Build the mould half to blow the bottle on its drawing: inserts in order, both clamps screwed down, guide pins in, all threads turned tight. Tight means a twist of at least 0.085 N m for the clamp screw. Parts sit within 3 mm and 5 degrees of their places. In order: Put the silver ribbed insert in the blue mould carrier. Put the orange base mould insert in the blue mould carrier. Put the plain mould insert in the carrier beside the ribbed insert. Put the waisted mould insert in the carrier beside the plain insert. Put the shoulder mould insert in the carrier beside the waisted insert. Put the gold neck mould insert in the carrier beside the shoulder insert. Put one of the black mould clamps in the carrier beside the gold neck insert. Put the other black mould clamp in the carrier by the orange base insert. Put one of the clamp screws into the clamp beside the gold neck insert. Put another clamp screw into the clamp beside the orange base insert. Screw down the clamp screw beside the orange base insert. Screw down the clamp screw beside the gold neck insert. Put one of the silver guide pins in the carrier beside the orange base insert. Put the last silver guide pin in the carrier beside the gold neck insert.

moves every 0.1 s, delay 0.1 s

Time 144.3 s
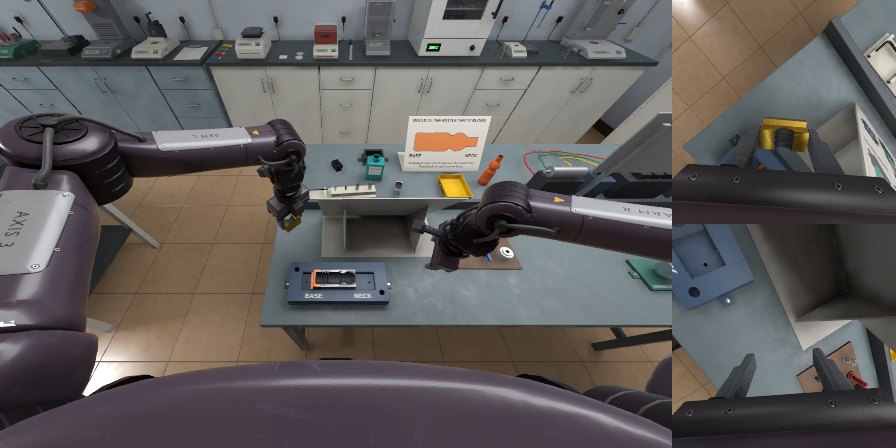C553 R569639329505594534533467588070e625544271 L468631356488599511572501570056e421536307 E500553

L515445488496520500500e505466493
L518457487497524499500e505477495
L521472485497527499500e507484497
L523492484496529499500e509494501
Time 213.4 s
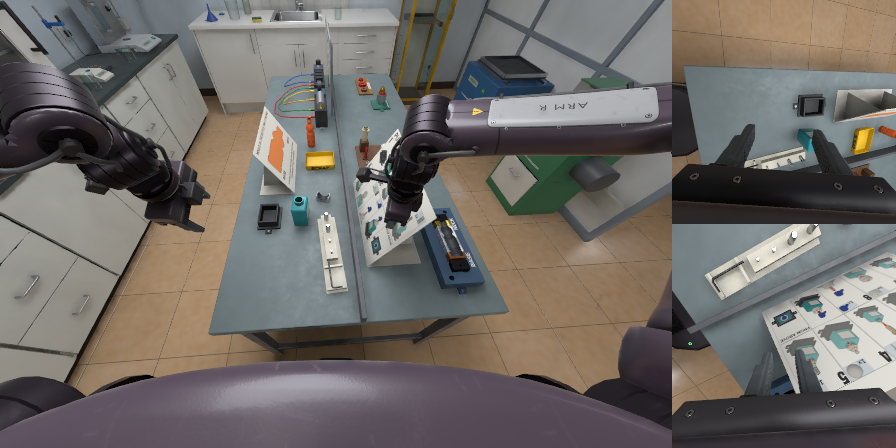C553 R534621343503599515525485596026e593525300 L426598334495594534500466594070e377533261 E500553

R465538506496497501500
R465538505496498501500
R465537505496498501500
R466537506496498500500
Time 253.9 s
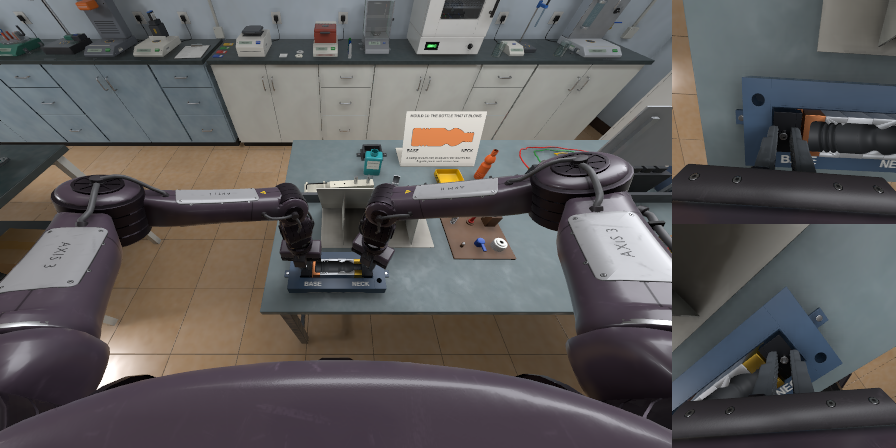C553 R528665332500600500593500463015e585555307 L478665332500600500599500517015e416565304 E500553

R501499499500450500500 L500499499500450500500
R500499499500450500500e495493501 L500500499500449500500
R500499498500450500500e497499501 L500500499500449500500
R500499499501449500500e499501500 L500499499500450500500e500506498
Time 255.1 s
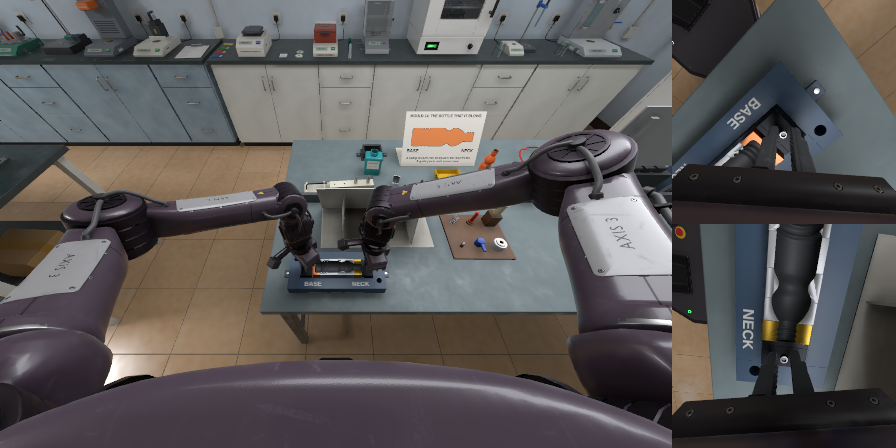C553 R528665332500600500461500592015e581548309 L477665332500600500419500558015e415570302 E500553

R500499499500453500500 L500499499500453500500
R500499499500471500500 L500500499500472500500
L500500499500491500500
hold
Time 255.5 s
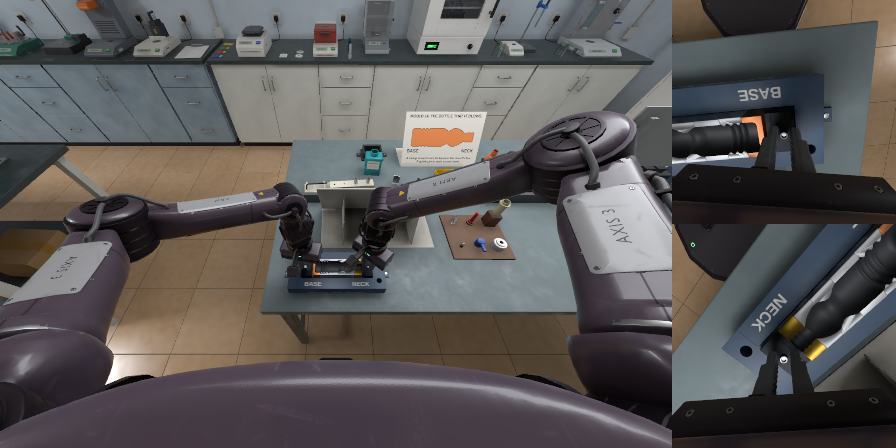C553 R528665332500600500425500566015e578544310 L478665332500600500401500517015e415572302 E500553

hold
R500499499500500500485 L500499499500500500485
hold
hold
hold
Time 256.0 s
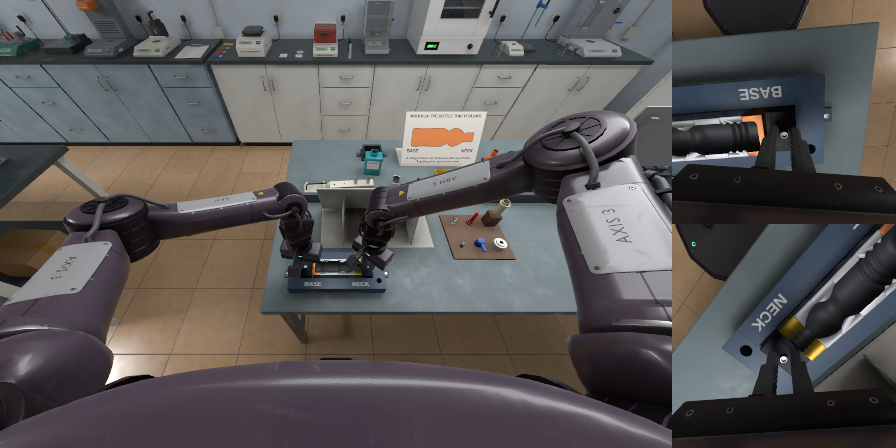C553 R528665332500600500425500566014e578544310 L477665332500600500401500517009e415572302 E500553

hold
hold
R500500499501504500500 L500499499501504500500
R500500499501522500500 L500499499501522500500e501493503
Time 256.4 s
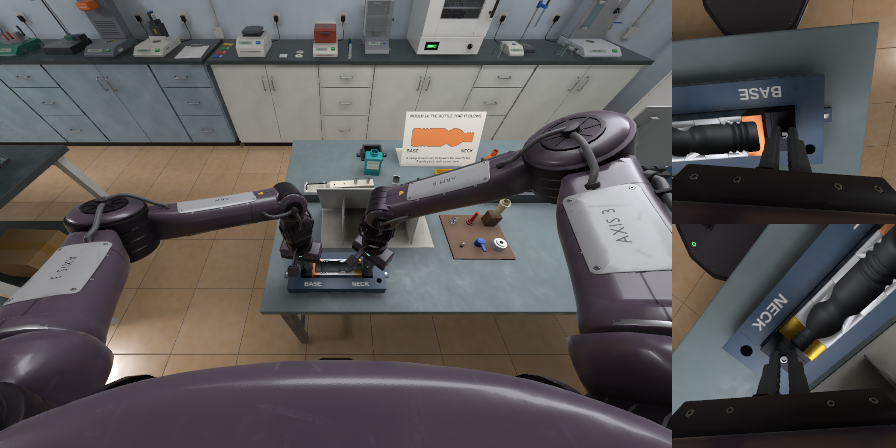C553 R528665332500600500427500568009e578544310 L477665332500600501402500519008e415572302 E500553

R500500499500541500500 L500499499500541500500
R500500499500549500500 L500499499500549500500
R500500499500550500500 L500499499500550500500
R500500499500550501500 L500499499500550501500e506487506
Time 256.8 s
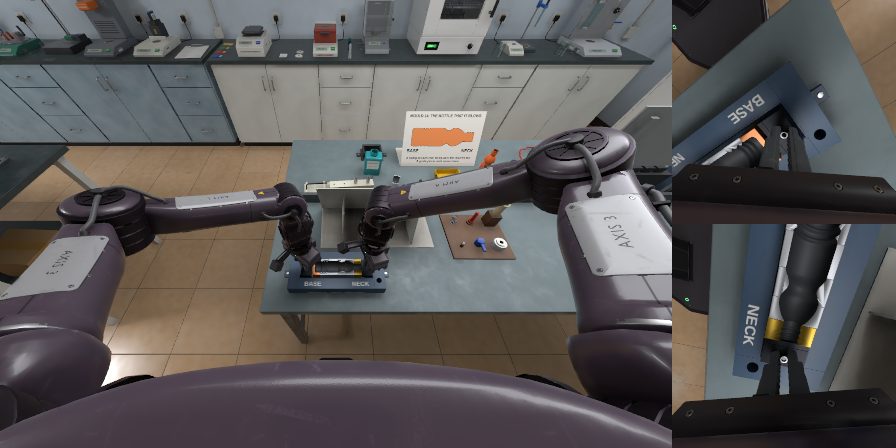C553 R528665332500600500488500599009e582550309 L478665332500600500437500578008e415567303 E500553

R500500499500550501500 L499499499500550501500
R500500499500551500500 L499499499500550501500
R500500500500551500500 L499499500500551500500e506487505
R500500500500550500500 L499499500501551500500
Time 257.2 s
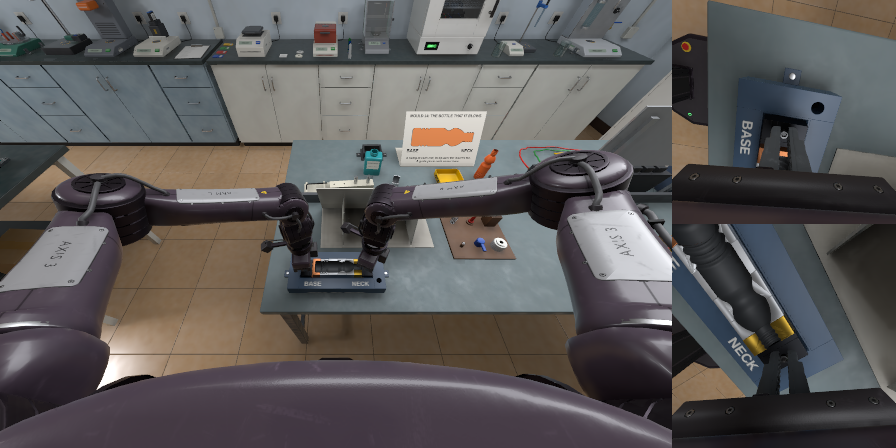C553 R528665332500600500561500579009e586557307 L478665332500600500511500599008e417561306 E500553

R500500500500550500500 L499499500501550500500
R500500500500550500500 L499499500501550501500e508486505
R500500500500551500500 L499499500501550501500
R500500500501551500500 L499499501501550501500
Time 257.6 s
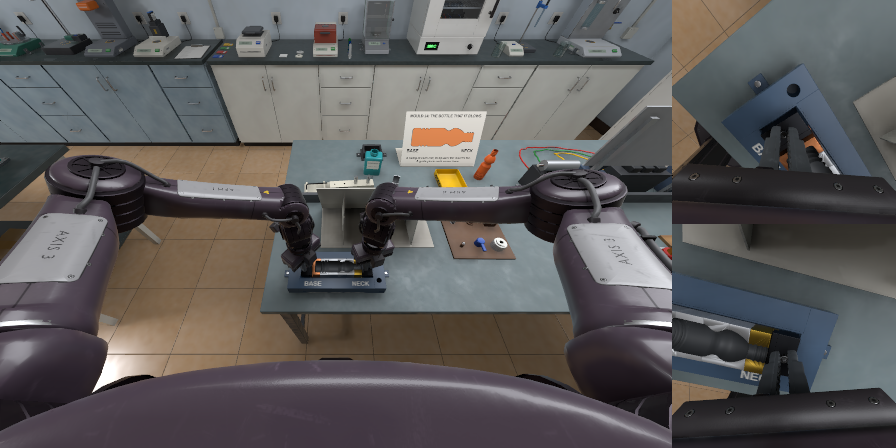C553 R528665332500600500599500513009e588563305 L478665332500600500578500563008e420555308 E500553

R500500500501550500500e501510497 L500499501500550500500
R500500500500550500500 L500499501500551500500
R500500500500550500500 L500499501501551500500e507493503
R500500500500551500500 L500499501501550500500e504498502
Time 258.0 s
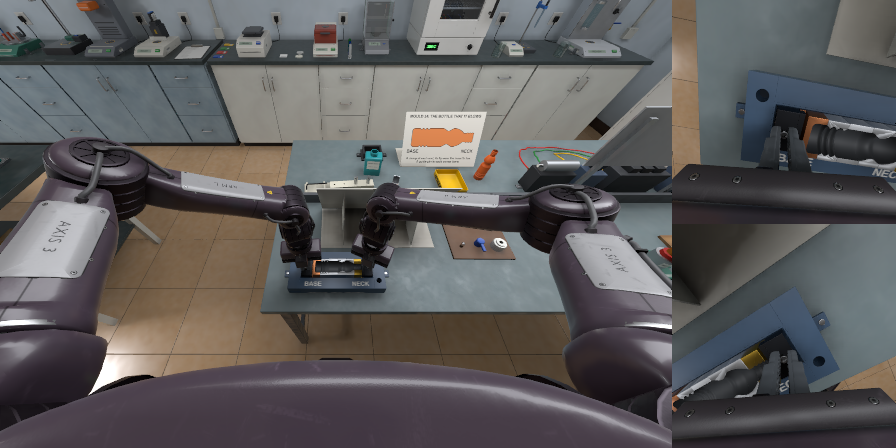C553 R528665332500600500579500439009e590568303 L477665332500600499599500489008e422551309 E500553

R500500500500551500500 L500499501501550500500e502501501
R500500500500550500500e499502500 L500499501501551500500e501501500
R500500500500550500500 L501499501501550500500e503499501
R500500500500551500500e498500501 L501499501501550500500
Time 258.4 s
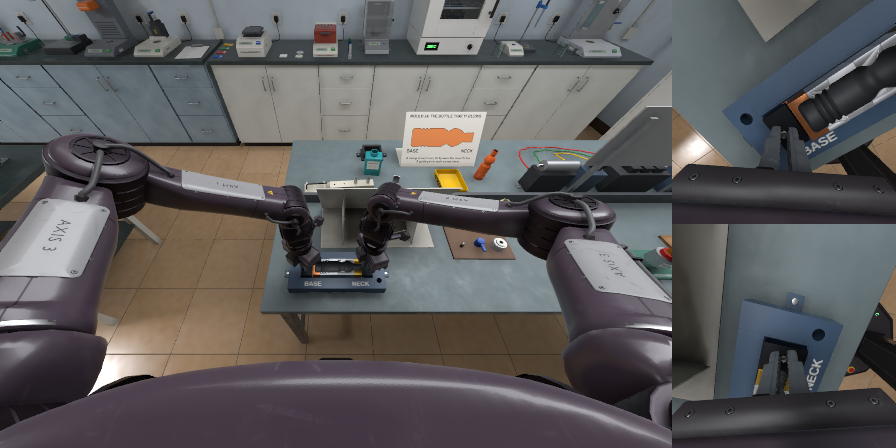C553 R528665332500600500513500401009e590571302 L477665332500600500563500423008e423550309 E500553

R500500500500551500500e497498502 L501499501501551500500
R500500499500550500500e498501501 L501499501501551500500e504496501
R500500499500550500500e499500501 L501499500500550500500e499503501
R500500499500550500500 L501499500500550500500e502500501
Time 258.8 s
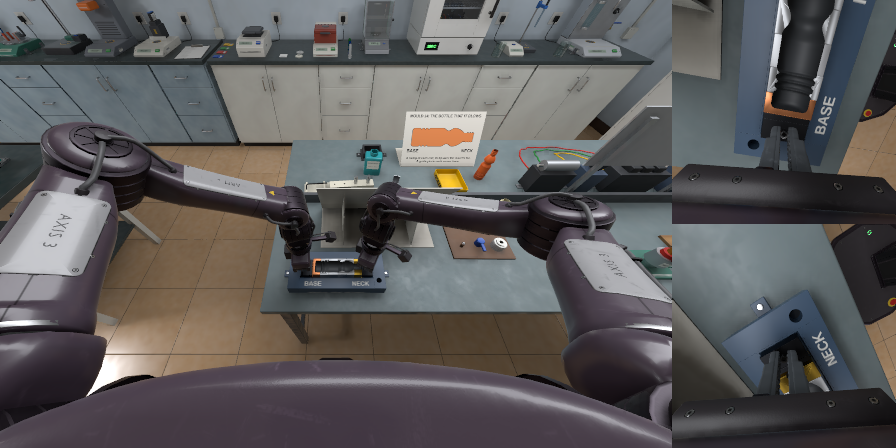C553 R528665332500600500439500420009e590570302 L477665332500600500490500400008e425547309 E500553

R500500499500550500500e498499501 L501499500500551500500e501501500
R500500499500550500500 L501499500500550500500
R500500499500547500500e499507499 L501499500500546500500
R500500499500529500500 L501499499500529500500
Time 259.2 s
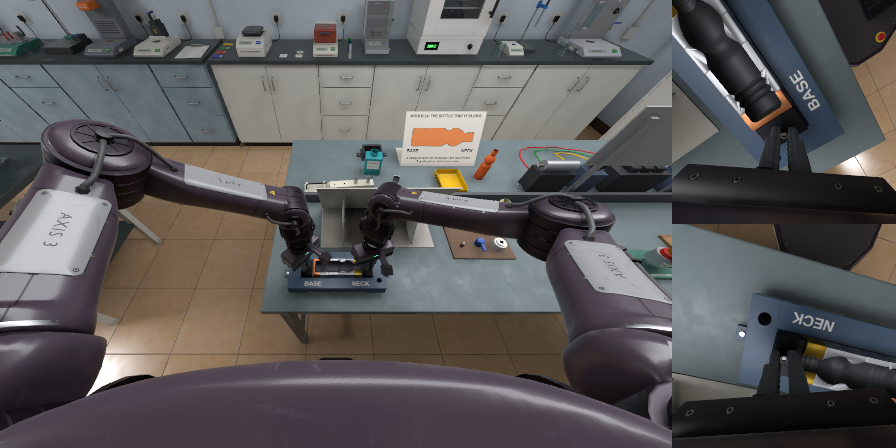C553 R528665332500600500401500484009e590571302 L477665332500600500425500434008e427545310 E500553

hold
R500500499500501500500 L501499499
hold
R500500499500500500510 L501499499500500500510
R500500499500500500506 L501499499500500500507
hold
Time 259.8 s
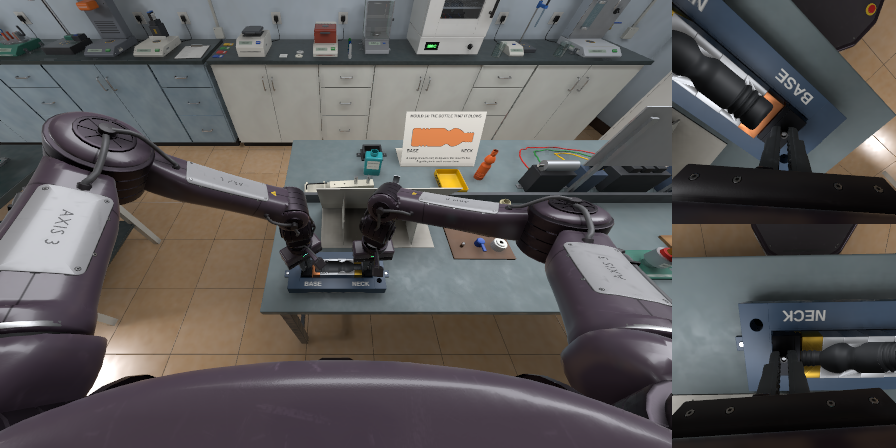C553 R528665332500600500400500493009e590572302 L477665332500600500419500441008e427544310 E500553

hold
hold
R500499499
R500499499500496500500 L499500499500497500500
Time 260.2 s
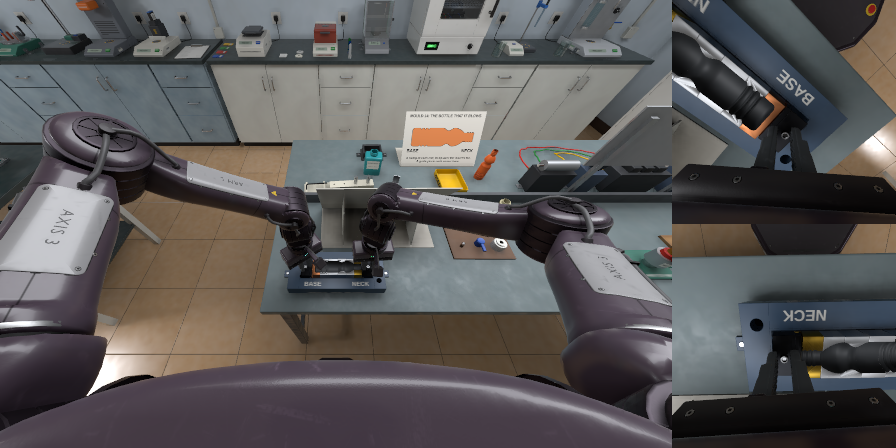C553 R528665332500600500400500493015e590572301 L477665332500600500419500441015e427544310 E500553

R500499499501478500500 L499499499500479499500
R499499499501459500500 L500499499501459499500
R499499499500451500500e496487506 L500500498500451500500
R500499499500450500500 L499500499500450500500
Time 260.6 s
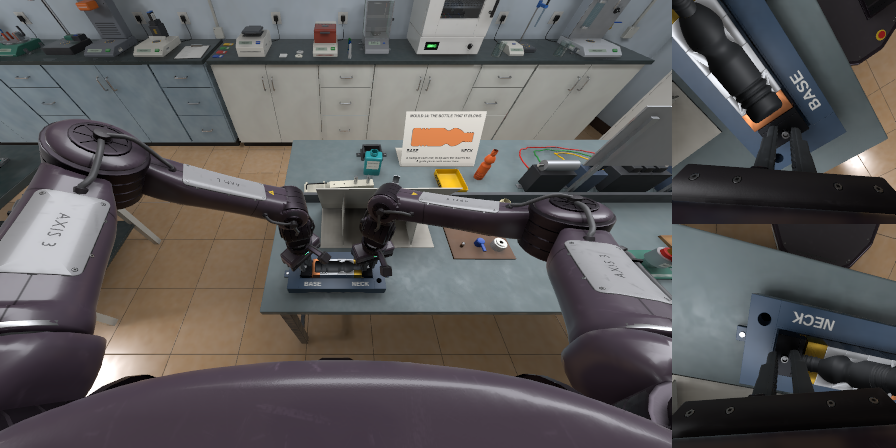C553 R528665332500600500412500452015e590568303 L478665332500600501451501413015e423549309 E500553

R500499499500450500500 L499500499500449500500
R500499498500449500500 L500499499500449500500
R500499499500449500500 L501499499500450500500
R500499499500450500500e492488506 L500500499500450500500
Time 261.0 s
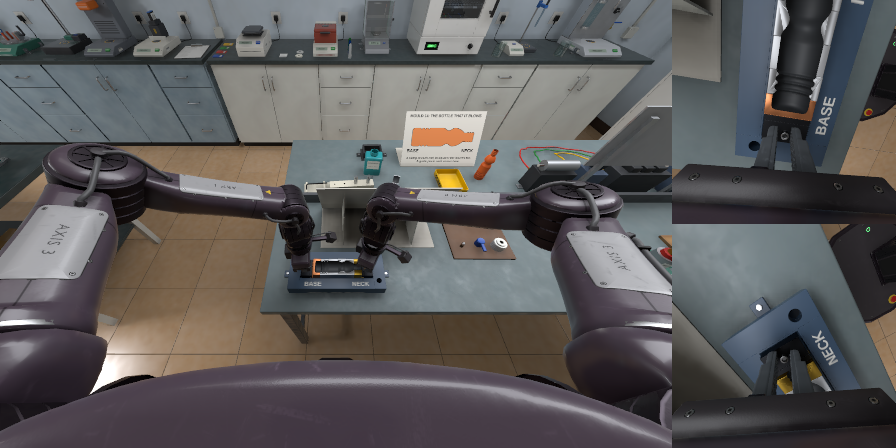C553 R528665332500600500472500404015e589564304 L478665332500600500527500404015e420556307 E500553

R500499499501450500500 L499500499501450500500
R500499499501450500500 L500499498501450500500
R500500499500449499500e492487505 L500499498500449500500
R500499499500450500500 L500499499500450499500
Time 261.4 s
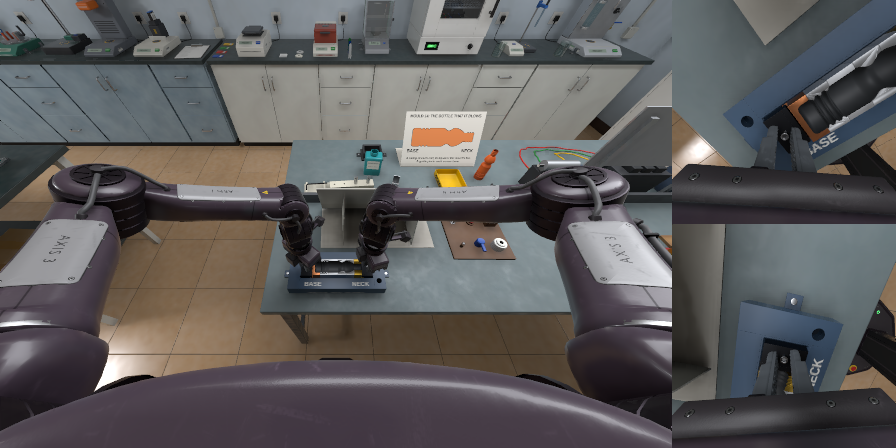C553 R528665332500600500548500412015e586558306 L478665332500600501587500451015e417562305 E500553

R500499499500450500500 L500500499500450499500
R500499499500449500500e490486505 L500500499500449500500
R500499499500450500500 L500499499500450500500
R500499499500450500500 L500499499500450500500e501509498
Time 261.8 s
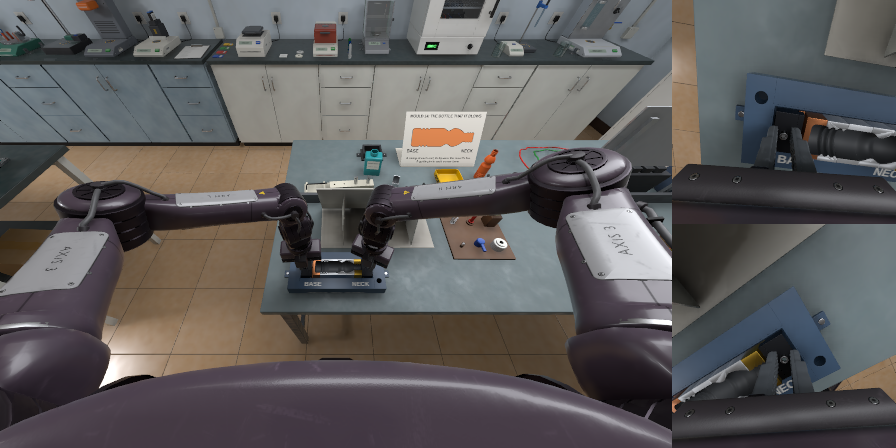C553 R528665332500600500596500472015e583552308 L477665332500600500596500526015e415568303 E500553

R500499498500449500500e495496502 L500499499500449500500
R500499499501450500500e500502500 L500499499500450500500e501508498
R501500499500450500500e499501500 L500500499500450500500e503501501
R501500499500450500500e498502501 L501499499500450500500
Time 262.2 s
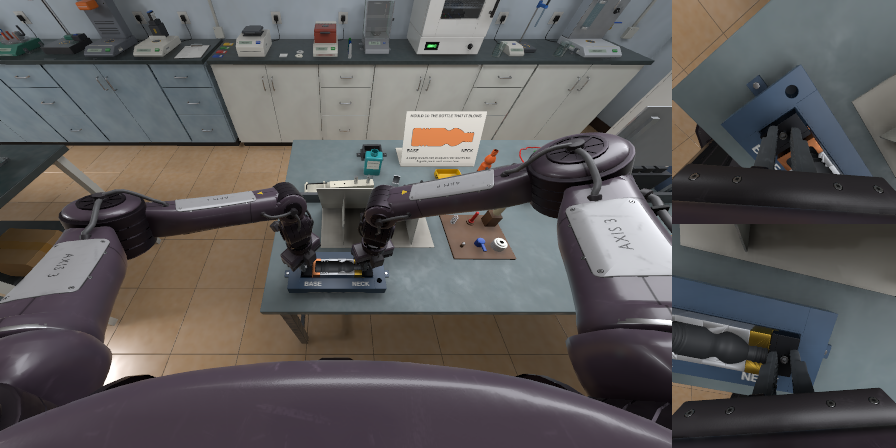C553 R528665332500600500588500548015e582550308 L477665332500600500550500587015e415570302 E500553

R500499499500450500500e499502500 L500499499500450500500e502500501
R500499499500450500500e499502500 L499500499500449500500e502500501
R500499499500449500500e500502500 L500499499500450500500e502498502
R500500499500449500500e497500501 L500499498500450500500
